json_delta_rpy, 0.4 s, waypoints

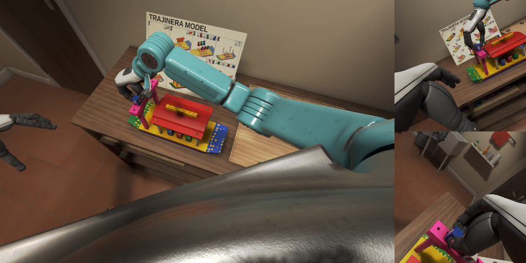R 494 69 212, 1 3 -100, 56 83 4, 15, tips 17 31 124, 21 62 125, 4 61 125. L 375 326 263, -16 -25 -96, -84 54 0, 96, tips 15 12 123, 21 -106 124, 4 -106 125. Base. Head -17 63. Camera 87 -19 680, 43 -13 -89, -30 -96 0

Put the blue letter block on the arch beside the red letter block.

{"right": {"position": {"x": -0.4, "y": 0.5, "z": -4.1}, "rotation": {"roll": 0.6, "pitch": -0.3, "yaw": 3.2}, "grip": 0.01, "thumb": {"thumb_x": 0.0, "thumb_y": 12.0, "thumb_z": -3.0}, "index": {"index_x": -0.4, "index_y": -7.8, "index_z": -2.2}, "middle": {"middle_x": 0.0, "middle_y": -4.0, "middle_z": -2.0}}, "left": {"position": {"x": 0.1, "y": 0.1, "z": -0.1}, "rotation": {"roll": -0.1, "pitch": 0.0, "yaw": 0.1}}, "head": {"pan": 0.1, "tilt": -0.2}}
